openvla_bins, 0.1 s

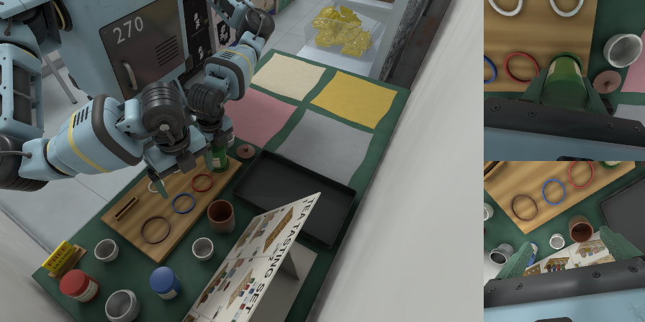R -125 40 646, 5 61 79, 78 -51 35, 110. L -75 -21 860, 5 62 78, 73 -56 39, 53. Base. Camera 729, -4 -62 -78

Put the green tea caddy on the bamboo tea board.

128 128 128 128 128 128 255 128 129 129 128 128 128 113 128 128 128
